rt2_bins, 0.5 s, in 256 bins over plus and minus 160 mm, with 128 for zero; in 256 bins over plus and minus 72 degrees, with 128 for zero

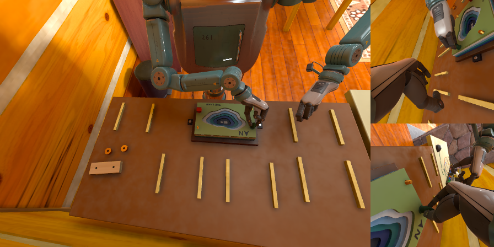R 417 164 84, 52 4 -85, 0 100 4, 3, tips 16 33 124, 16 57 126, 6 45 63. L 416 328 139, 45 10 -89, -65 72 -24, 28, tips 16 -17 107, 16 -76 107, 6 -43 74. Base. Camera 745 -11 722, -44 -16 -89, -11 99 -12

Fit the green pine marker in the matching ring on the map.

0 128 128 126 128 128 128 234 127 116 131 127 140 131 128 128 128 128 128 128 128 128 128 181 128 128 128 128 128 128 128 128 128 128 128 128
